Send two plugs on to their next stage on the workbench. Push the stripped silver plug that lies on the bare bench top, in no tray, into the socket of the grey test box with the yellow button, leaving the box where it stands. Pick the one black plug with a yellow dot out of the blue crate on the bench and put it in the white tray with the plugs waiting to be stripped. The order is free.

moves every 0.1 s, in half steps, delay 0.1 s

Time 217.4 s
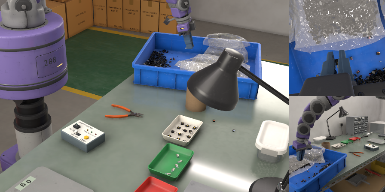C529 R556666679531595499470508405010e492567659

R471440414499504504500
R478464398499504504500
R480484390
R483492387499504506500
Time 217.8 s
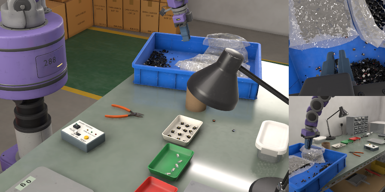C529 R550653662529596498468508406010e489550648

R483498385499504506500
R485496387499504504500
R483496385497504505500
R481498387497504505500
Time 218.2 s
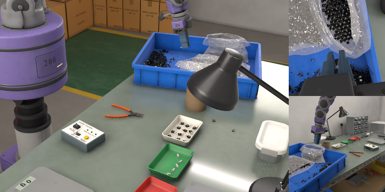C529 R547652637526597497466507406010e489546630

R483498387499504504500
R482498389499504506500
R482498389499504506500
R481498387499504504500
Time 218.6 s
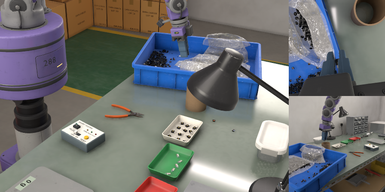C529 R544652613522597496463505407010e489544611

R481498387499504504500
R482498389497504505500
R484498389497504505500
R484496389498504502500
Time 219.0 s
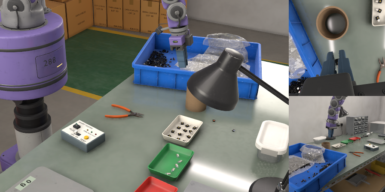C529 R540652588518598495460503408010e488544593

R484496389498504502500
R482498389
R482500389498502502500
R482506389498502502500
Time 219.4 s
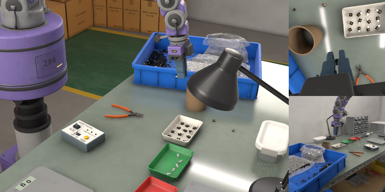C529 R537651563516599494458502409010e485545575

R485516393498502502500e506554454
R487540405
R489566421
R490588447
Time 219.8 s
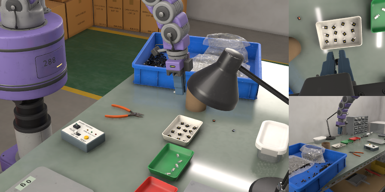C529 R534656540514599495457501410010e483554562

R494594473
R496586493
R498570500
R500546502
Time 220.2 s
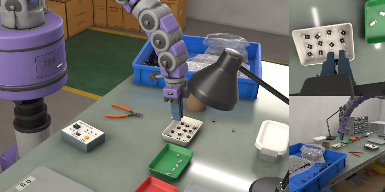C529 R532676532513599494457500410010e486572558

R500532502
R501514504
R498502502
hold
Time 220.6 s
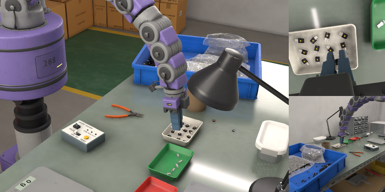C529 R533684532514599494457500410010e488578559

hold
hold
R498502498
R498506500
R498506500
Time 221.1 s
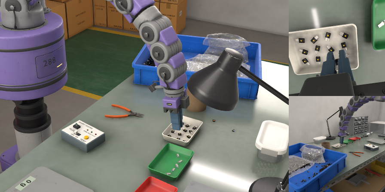C529 R533684532514599494457500410010e488578559

R498506500
R498508498498502500500
R498508498
R498508500
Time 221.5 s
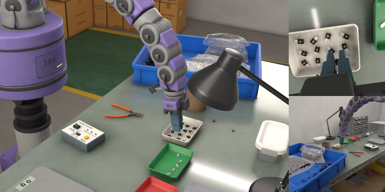C529 R533686532514599493457500410010e488580559

R498508500
R496506499
R496506499
R496504499
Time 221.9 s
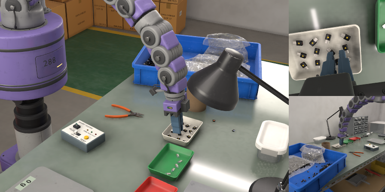C529 R533688533514599493456500410010e489582560

R496504499
R496504499
R498504498
R498504498
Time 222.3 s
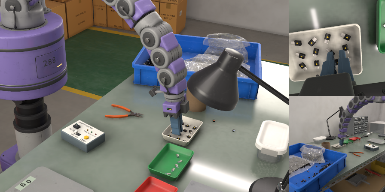C529 R533689533514599493456500410010e489583560

R498504498
R498504498
R498502498
R498502498500500498500
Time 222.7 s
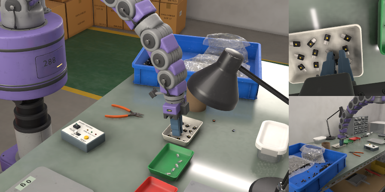C529 R533691533514599493456500410010e489584560

R498502498
R498504498
R498504498
R498498500
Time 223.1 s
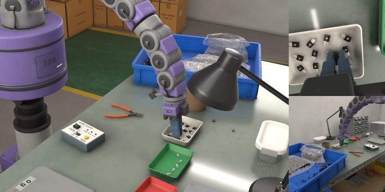C529 R533692533514599493456500410010e489585560

hold
R498498498
hold
hold
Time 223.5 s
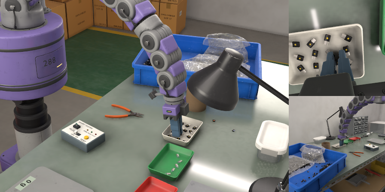C529 R533692533514599493456500410010e489585560

hold
R498498498500500500510
R497498497500500500506
hold
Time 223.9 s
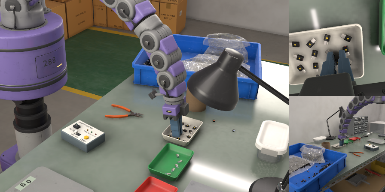C529 R533692533514599493456500410014e489585560

R498498498
hold
hold
hold
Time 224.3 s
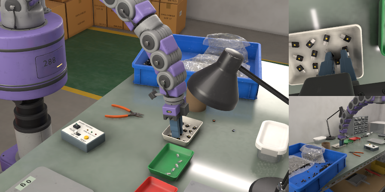C529 R533692533514599493457500410016e489585560

hold
hold
hold
hold
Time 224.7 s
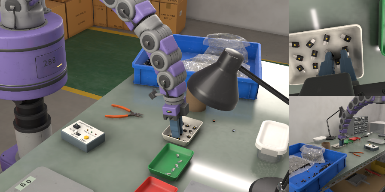C529 R533692533514599493457500410016e489585560

hold
R496478501
R494454501
R492428502
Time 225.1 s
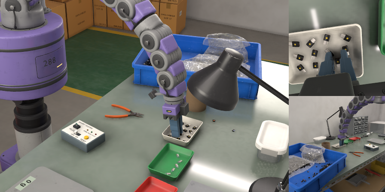C529 R533690533514599493457500410016e489583560

R492410500500500500540
R492410502500500500540
R490424500500500502540
R491444498500500502540
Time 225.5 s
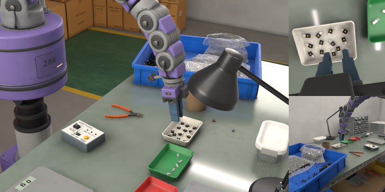C529 R532673534515599493457500410028e484567559

R493460497500500502540
R496478499500500502540
R496494499502502502539
hold
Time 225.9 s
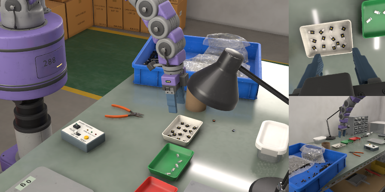C529 R531664534514599493457499410064e482560558

R498498498500500500500
R498498498
hold
hold
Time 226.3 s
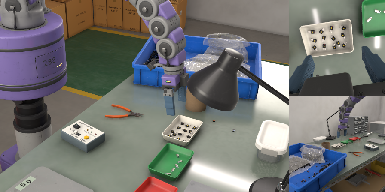C529 R531664534514599493457500410094e483560558

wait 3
R496498499
hold
R495498497
hold
R496498499
hold
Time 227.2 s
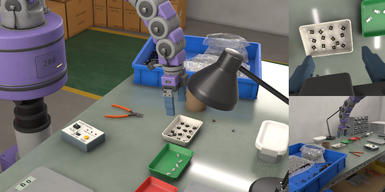C529 R531664534514599493457500410094e482560558

hold
hold
hold
hold
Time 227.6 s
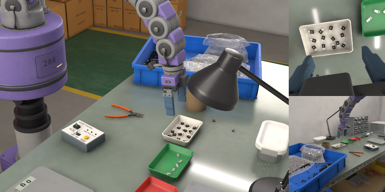C529 R531664534514599493457500410094e482560558

hold
hold
hold
hold
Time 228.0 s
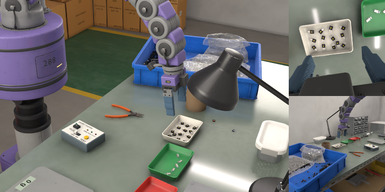C529 R531664534514599493457500410094e482560558

hold
hold
hold
hold
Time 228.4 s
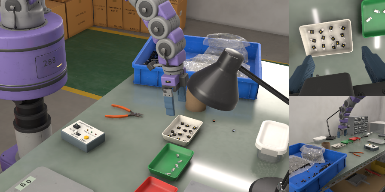C529 R531664534514599493457500410094e482560558

done
